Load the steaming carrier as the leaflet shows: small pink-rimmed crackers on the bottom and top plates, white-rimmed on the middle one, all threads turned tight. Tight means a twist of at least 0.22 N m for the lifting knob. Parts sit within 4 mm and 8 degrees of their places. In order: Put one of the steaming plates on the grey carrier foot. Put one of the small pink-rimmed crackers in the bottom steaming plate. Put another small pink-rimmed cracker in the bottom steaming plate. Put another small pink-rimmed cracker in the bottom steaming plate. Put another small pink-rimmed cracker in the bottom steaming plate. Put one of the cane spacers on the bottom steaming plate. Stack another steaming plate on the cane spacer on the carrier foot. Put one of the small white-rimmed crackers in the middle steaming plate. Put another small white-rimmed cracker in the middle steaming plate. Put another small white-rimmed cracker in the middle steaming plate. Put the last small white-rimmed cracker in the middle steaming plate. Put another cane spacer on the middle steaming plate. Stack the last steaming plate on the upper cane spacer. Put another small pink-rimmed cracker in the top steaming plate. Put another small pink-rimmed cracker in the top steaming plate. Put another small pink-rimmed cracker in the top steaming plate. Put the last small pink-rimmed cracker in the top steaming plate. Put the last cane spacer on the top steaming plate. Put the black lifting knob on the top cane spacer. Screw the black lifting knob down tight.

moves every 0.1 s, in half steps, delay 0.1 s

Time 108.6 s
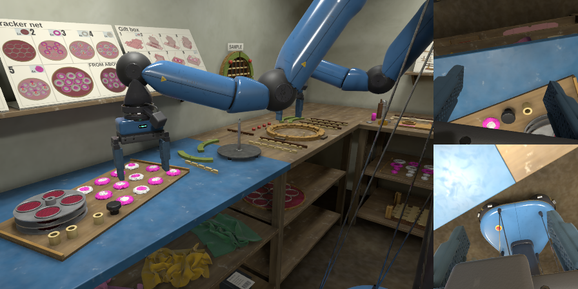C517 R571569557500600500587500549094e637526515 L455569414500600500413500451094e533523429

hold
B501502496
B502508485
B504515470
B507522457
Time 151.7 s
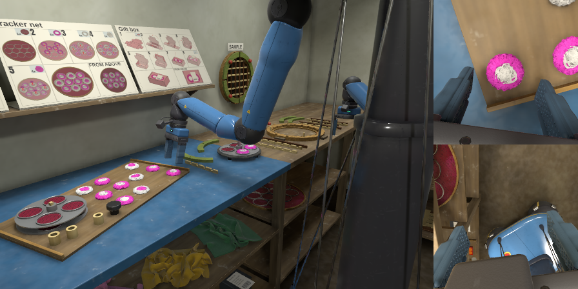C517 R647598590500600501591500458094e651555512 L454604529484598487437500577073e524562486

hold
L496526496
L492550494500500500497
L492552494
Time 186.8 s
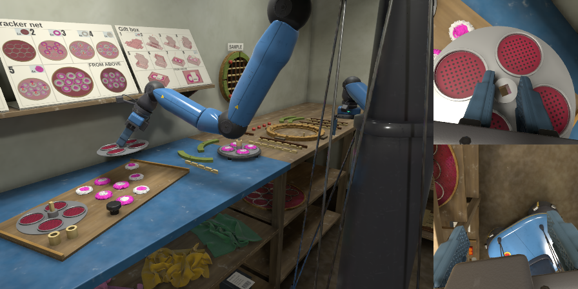C517 R647598591500600500591500458094e651555512 L411582524440580496494501600027e513558488

L566484590502524502500
L571482587502524502500
L573482585502524502500
L575480581502524502500
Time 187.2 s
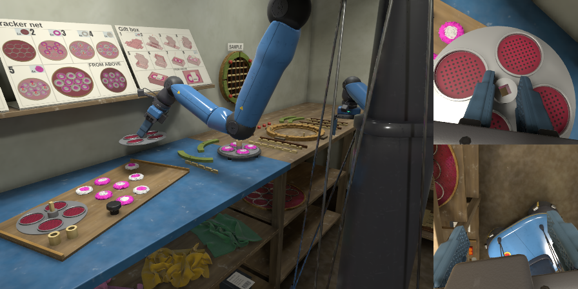C517 R647598591500600500591500458094e651555512 L424579541440580506510500599027e518559490

L579480579502526502500
L581480575504526502500
L584478573504526504500
L586478570504526504500
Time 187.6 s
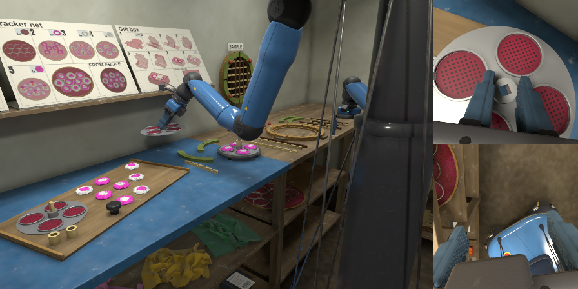C517 R647598591500600500591500458094e651555512 L444574561441578520531499595027e526561493

L590478566504526502500
L594480562504528502500
L594480560502528504500
L597482554502528504500
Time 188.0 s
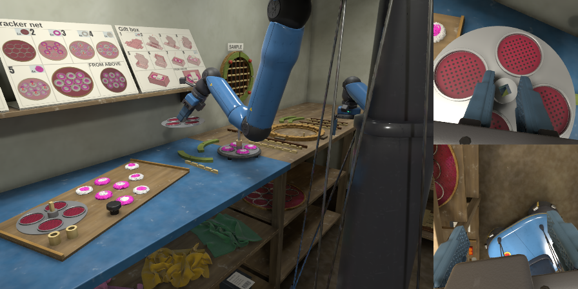C517 R647598591500600500591500458094e651555512 L464570575444576534550498587027e533562493

L601484550504528502500
L603486547504530502500
L604488543502530502500
L608492537502530502500
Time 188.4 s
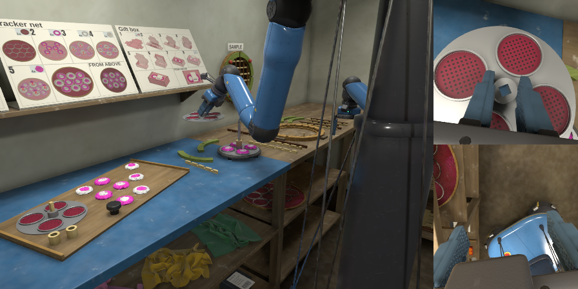C517 R647598591500600500591500458094e651555512 L486567586451574547568498573027e538563493

L610498531502530500500
L609506525500530500500
L603510521498530500500
L585514513498524500500
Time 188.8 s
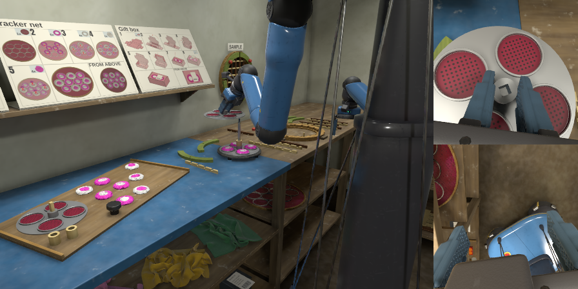C517 R647598591500600500591500458094e651555512 L507567592461573556581499559027e542564491

L566514506498518500500
L536508502498510500500
hold
hold
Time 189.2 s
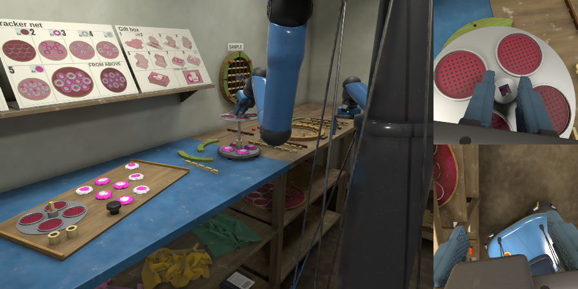C517 R647598591500600500591500458094e651555512 L522570594469574559588500547027e545564489

hold
L500508500
L500518498500502500500
L500524498
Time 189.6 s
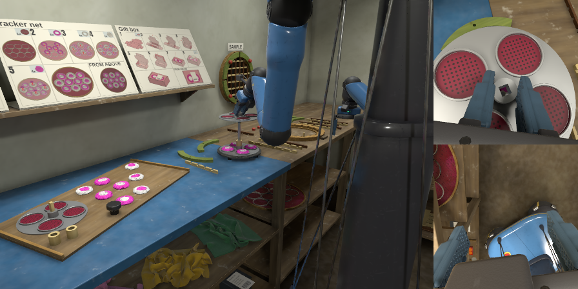C517 R647598591500600500591500458094e651555512 L522571594469574559588500547027e545564488

L500524498
L500522498
L502518500
L502512500
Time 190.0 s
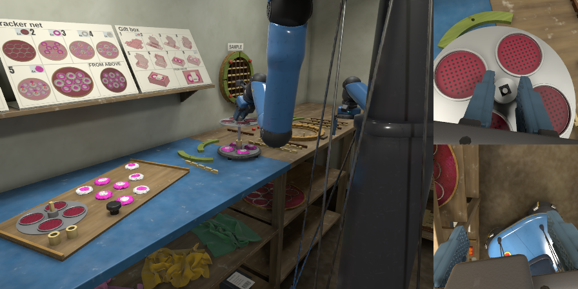C517 R647598591500600500591500458094e651555512 L522576594469574559589500546027e545565486

hold
L500498498
hold
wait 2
L500522498
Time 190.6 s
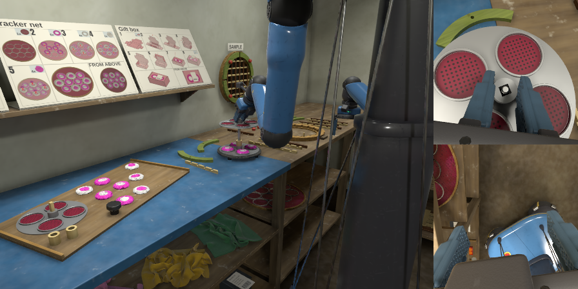C517 R647598591500600500591500458094e651555512 L522578594469574559589500546027e545565485

L500548500
L500562500
L500562498
L500552498
